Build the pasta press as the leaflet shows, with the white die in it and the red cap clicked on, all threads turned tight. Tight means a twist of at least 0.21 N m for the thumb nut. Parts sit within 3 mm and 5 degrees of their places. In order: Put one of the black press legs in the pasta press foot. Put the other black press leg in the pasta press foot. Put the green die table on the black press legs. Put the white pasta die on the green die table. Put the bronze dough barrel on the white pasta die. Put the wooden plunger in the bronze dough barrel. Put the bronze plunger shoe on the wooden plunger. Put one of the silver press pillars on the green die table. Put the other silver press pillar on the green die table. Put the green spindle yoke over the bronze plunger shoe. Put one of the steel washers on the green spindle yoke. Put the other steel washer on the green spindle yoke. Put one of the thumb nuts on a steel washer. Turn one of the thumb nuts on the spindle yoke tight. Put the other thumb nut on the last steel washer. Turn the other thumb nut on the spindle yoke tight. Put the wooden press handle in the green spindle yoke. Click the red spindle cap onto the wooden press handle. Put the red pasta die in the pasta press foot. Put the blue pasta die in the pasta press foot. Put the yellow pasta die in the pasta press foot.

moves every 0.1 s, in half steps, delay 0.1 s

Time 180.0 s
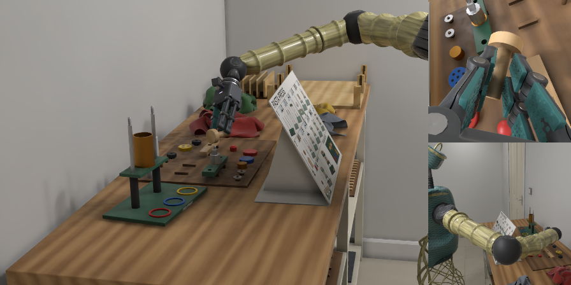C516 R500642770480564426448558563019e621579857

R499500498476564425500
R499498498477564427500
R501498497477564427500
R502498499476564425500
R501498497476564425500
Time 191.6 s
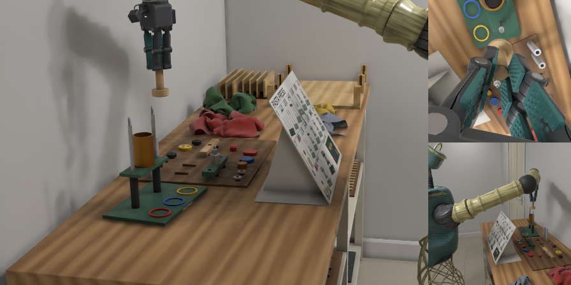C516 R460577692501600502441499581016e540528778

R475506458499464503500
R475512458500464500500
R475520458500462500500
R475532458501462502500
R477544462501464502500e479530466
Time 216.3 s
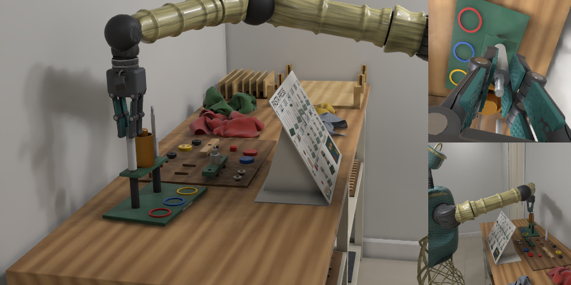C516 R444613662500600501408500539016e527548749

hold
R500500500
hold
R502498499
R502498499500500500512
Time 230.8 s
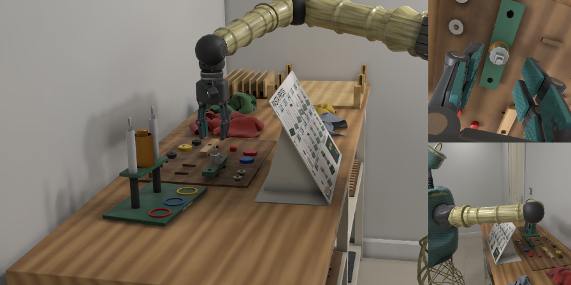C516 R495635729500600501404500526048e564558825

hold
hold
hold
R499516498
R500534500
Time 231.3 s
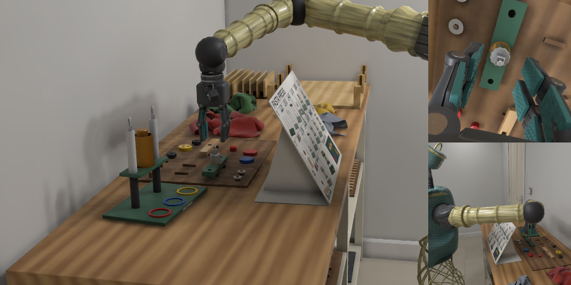C516 R495636729500600501404500526048e564558825

R500544500
R500546500
R502546499
R501542497e495518498
R501540497e495520498
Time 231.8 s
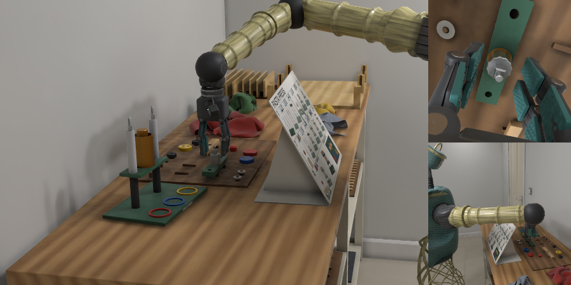C516 R495648729501600501404500526048e562562823

R500538500e498514501
R500526500e497510499
R502514499
R501504497
hold
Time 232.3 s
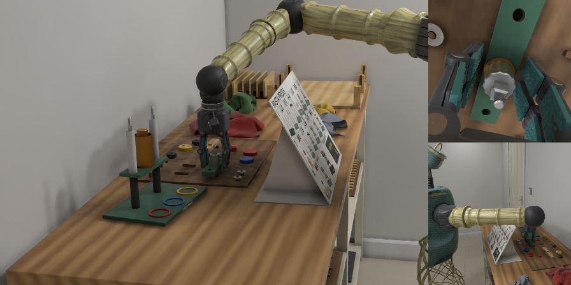C516 R495655730501600501404500526048e561564823

R499500498498500501476
hold
hold
hold
R502498499
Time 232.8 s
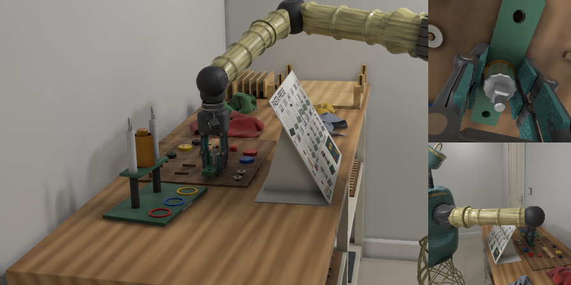C516 R495655729500600500404500526036e562564823

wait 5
R501498497
hold
hold
R502482499
R498462496
R490438482
R482422464502502499500e479474476
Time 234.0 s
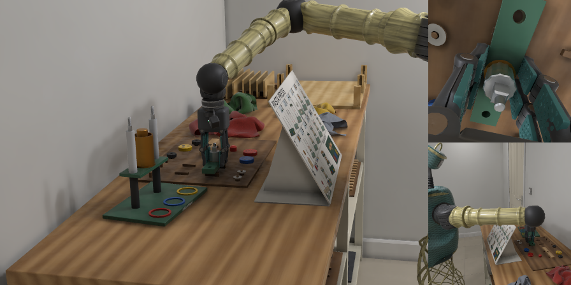C516 R494650729500600500404500526036e561561823

R472418447503504501500
R464422437500504500500
R463424435500504500500
R463422435500504500500e459470446
R465424435500504500500
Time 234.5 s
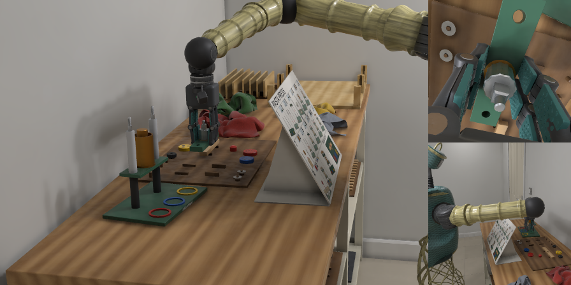C516 R486630714500600501405500530036e552552810

R462424434
R462422434499504503500
R464424433e467468440
R463424435500504500500e468470436
R459426435500504500500e468470431
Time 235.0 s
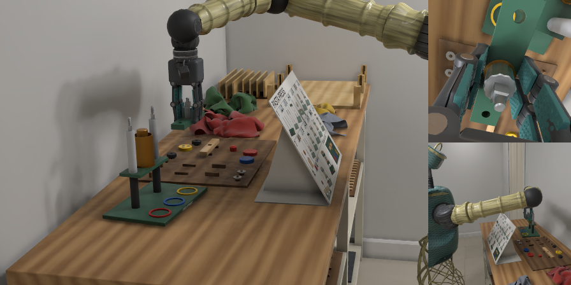C516 R476609696500600500406500533036e543543793

R450430435501504502500e468472427
R441438439501504502500
R427456449500506500500
R418474457499506503500e467496420
R426496469e472512436
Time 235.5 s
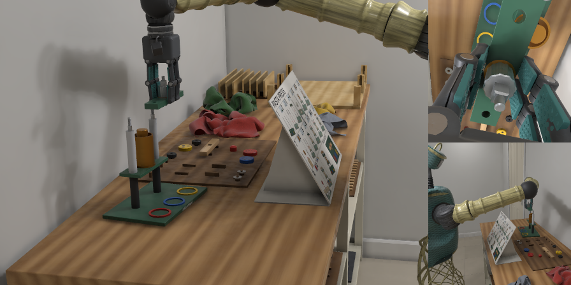C516 R460594679501600501407501537036e534538770

R446510480499502503500
R473514492
R493508499
R501504502501500502500
hold
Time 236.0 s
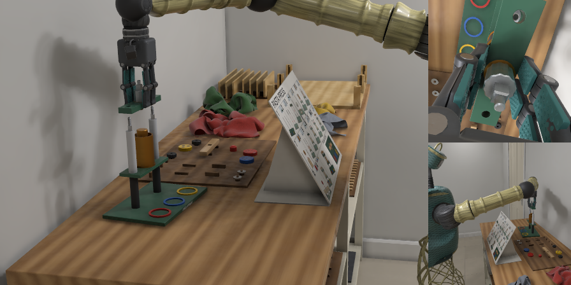C516 R450596675500600500408500539036e532540764

hold
hold
hold
R504500498
R502506499
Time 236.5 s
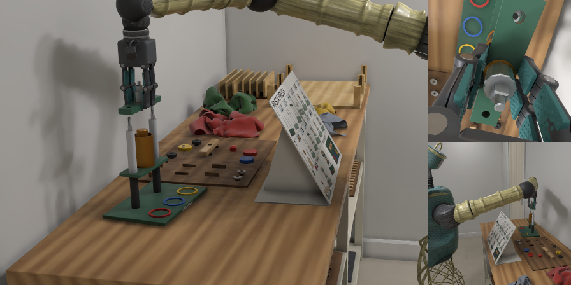C516 R450597675500600500408500539036e532540764

R502510499
R502508499
R502508499
R502508499
R502508499
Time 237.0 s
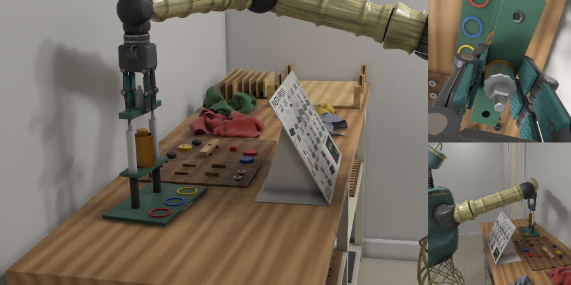C516 R450600676500600500408500539036e531541764

R500508500
R500508500
R502506499
R502506499
R502508499
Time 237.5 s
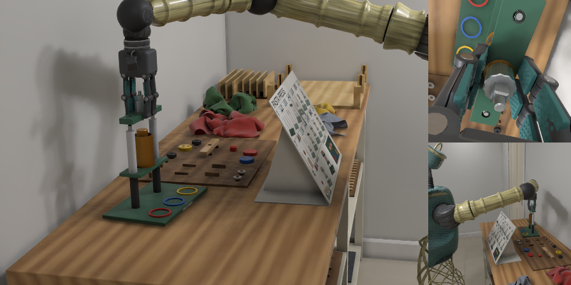C516 R450603676500600500408500539036e531542764

R501508497
R501506497e496514500
R502506499e496512500
R502508499
R502508499
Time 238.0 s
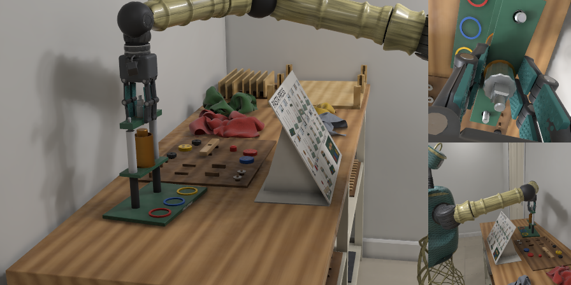C516 R450606675500600500408500539036e531544765

R502508499
hold
hold
hold
R502498499500500500510
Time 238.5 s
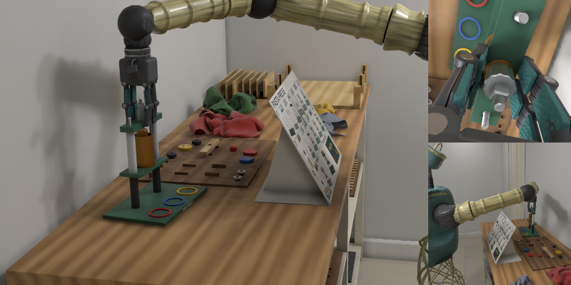C516 R450608675500600500408500539036e531545765

R500498500500500500507
hold
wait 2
R502500499
hold
hold
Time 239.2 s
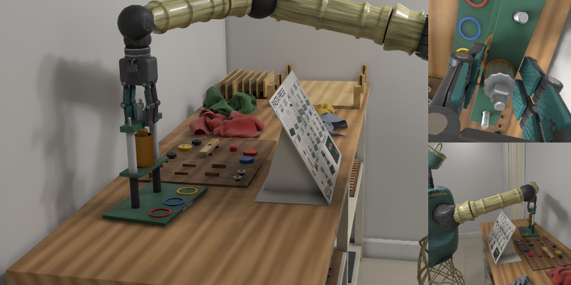C516 R450608676500600500408500539043e531545765

hold
R500472500
R502440499
R503414497e508464492
R506406499500500500497e508466494
R532426514e517468525
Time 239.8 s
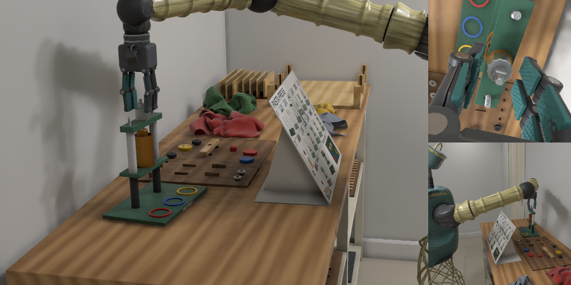C516 R450594676499600500408500539043e532538764

R561456530500502500500e527474558
R579498542500504500500e532490578
R585530544501504497500e533506581
R579558540501504497500e529520577
R570570535e525526568
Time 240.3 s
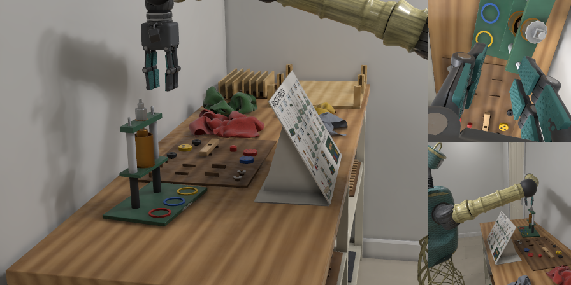C516 R468591685499600500409499541040e540536783

R566576532499502498500e525528561
R564580531499504498500e522534556
R561582530e520538550
R561580530501502497500e521534548
R561578530501502497500e522532545
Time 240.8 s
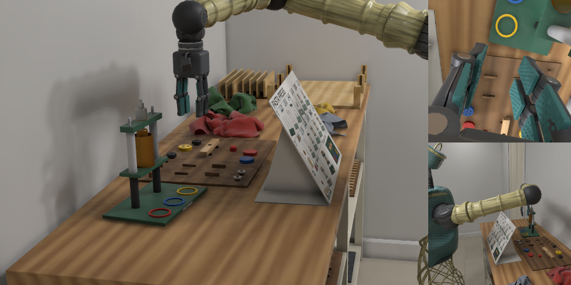C516 R484612694499600501410499543040e546545799

R563580529499502498500e524532544
R561580530499502498500e526530545
R561580530e525534542
R561580530500502500500e522538536
R558578529500504500500e521536532
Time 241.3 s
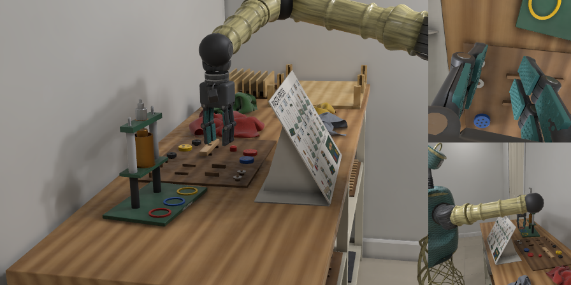C516 R501634703500600501411500545040e552554811

R546568521
R530556513
R516538506
R504516500
R500504500
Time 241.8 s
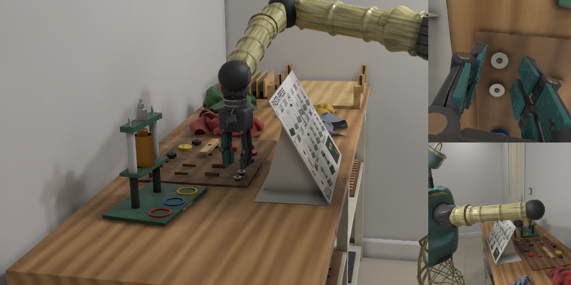C516 R510649708500600501411500546040e554559815

hold
hold
hold
R502514499
R502528499502502499500
R500532500e494518496
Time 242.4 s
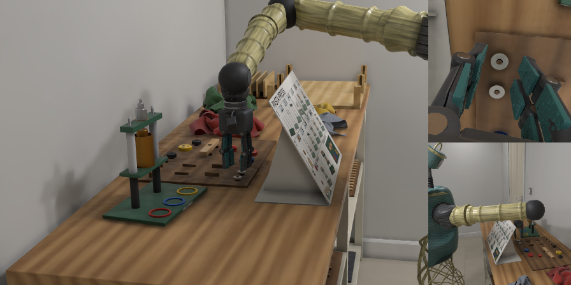C516 R510652708500600501411500546040e554559814

R499524498500500500500
R502518499
R500510500
hold
hold
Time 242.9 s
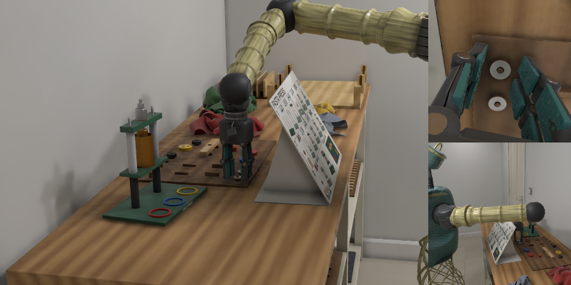C516 R510657708500600501412500547040e553562813

R502498499500500500471
hold
hold
R499500498
hold
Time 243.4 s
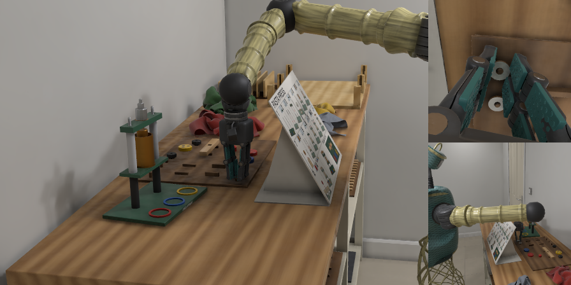C516 R510657708500600501412500547019e553562813

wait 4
R500502500
hold
hold
R500484500
R498464496
R488440483e497478493
R477426468e487472480
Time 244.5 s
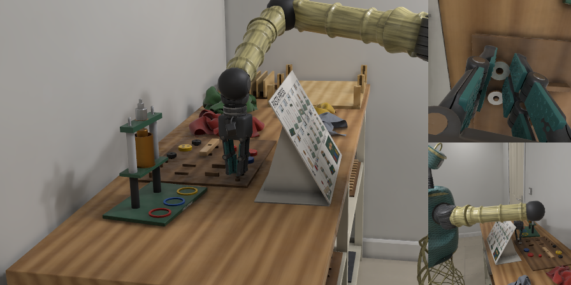C516 R509650707500600501412500547019e553559813

R463424451e472468460
R453430438e460468443
R449432433e460464439
R451434432e465464439
R451432432e463472435
